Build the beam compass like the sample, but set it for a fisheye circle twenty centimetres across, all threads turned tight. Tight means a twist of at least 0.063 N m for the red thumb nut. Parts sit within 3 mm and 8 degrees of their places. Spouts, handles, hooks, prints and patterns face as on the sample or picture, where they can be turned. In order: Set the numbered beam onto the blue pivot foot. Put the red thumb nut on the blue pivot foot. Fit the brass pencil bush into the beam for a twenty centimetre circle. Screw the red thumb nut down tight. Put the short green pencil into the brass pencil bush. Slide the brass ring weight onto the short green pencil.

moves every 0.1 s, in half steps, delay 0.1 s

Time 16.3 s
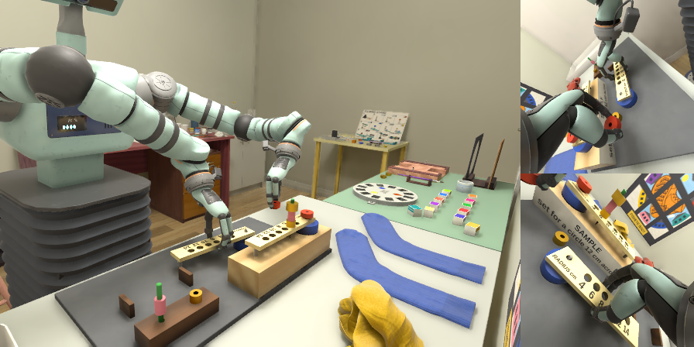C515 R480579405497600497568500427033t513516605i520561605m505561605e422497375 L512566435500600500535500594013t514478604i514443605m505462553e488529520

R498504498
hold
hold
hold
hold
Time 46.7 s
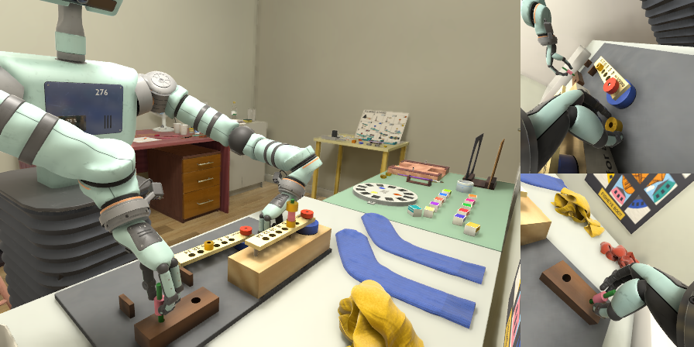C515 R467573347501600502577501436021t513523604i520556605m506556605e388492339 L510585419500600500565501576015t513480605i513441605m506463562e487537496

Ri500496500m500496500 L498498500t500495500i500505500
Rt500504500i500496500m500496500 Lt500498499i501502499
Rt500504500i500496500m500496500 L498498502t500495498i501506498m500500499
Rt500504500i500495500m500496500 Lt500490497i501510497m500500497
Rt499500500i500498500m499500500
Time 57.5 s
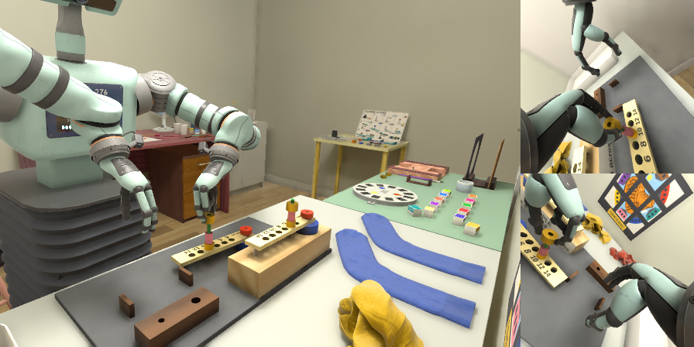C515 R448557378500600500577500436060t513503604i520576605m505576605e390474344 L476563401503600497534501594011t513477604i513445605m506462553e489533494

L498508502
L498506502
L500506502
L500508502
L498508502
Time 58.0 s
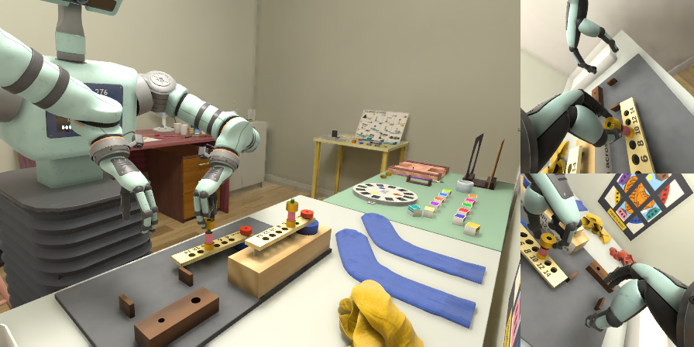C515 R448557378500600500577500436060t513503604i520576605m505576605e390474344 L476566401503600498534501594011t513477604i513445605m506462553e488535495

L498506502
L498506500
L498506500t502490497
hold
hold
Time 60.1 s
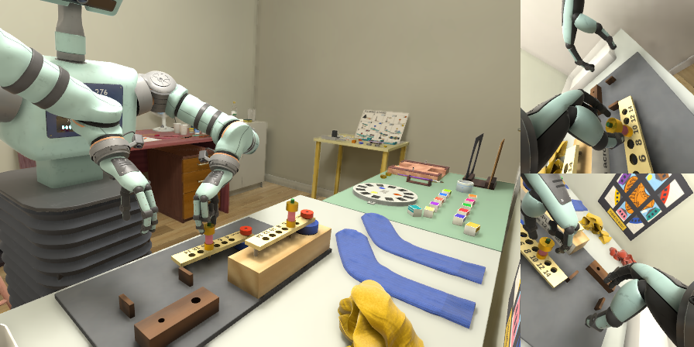C515 R448557378500600500577500436060t513503604i520576605m505576605e390474344 L476567401503600498534501594022t513485604i513437605m505464560e488535494

L503464510m500500502
L507460521t500503500i500498500
L515458538502500502500t500508500i500492500
L526460552t500512500i500488500
L532462564502502502500i500490500
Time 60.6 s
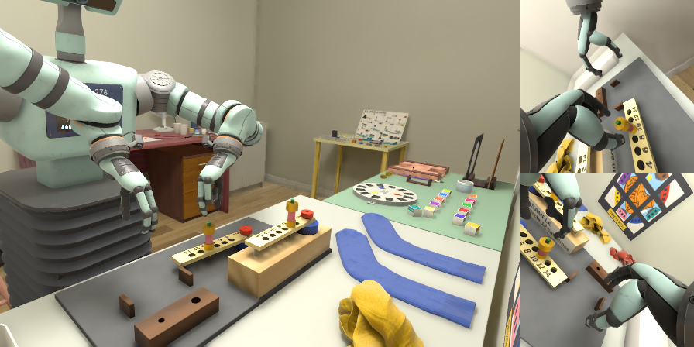C515 R448557378500600500577500436060t513503604i520576605m505576605e390474344 L479557407502600498534501594028t513489604i513432606m505464562e491528502

L535464573504500502500
L532470568504500502500
L525474558
L517480538502500502500
L509488523
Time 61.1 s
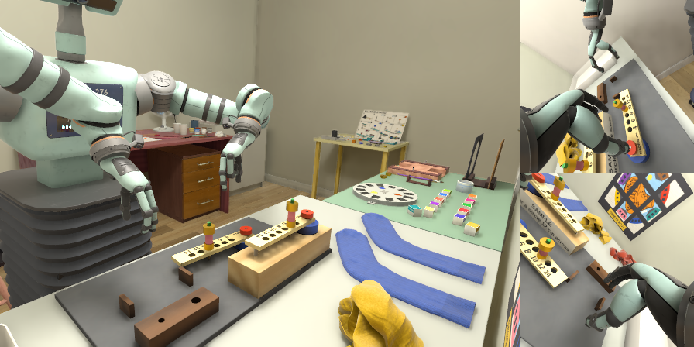C515 R448557378500600500577500436060t513503604i520576605m505576605e390474344 L488549424501600499535500594040t513497604i513424605m505464562e492521516

L503494510
hold
hold
L498496500
hold
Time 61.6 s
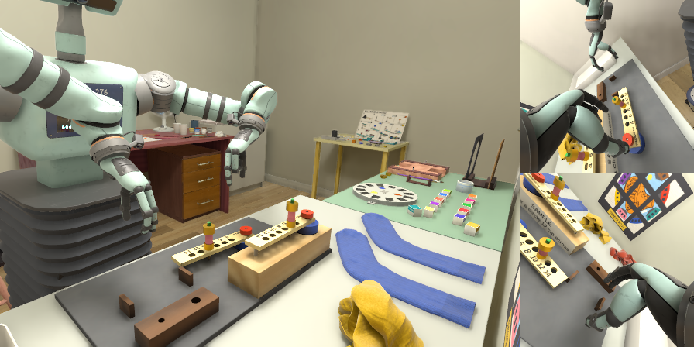C515 R448557378500600500577500436060t513503604i520576605m505576605e390474344 L489548426500600500535500594040t513497604i513424605m505464562e492520518

hold
hold
hold
hold
hold
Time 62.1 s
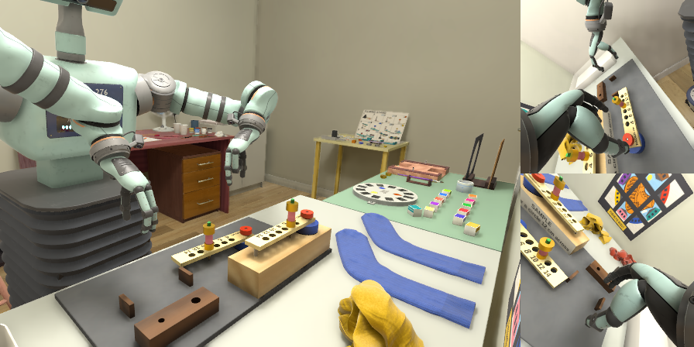C515 R448557378500600500577500436060t513503604i520576605m505576605e390474344 L489548426500600500535500594040t513497604i513424605m505464562e492520518

done
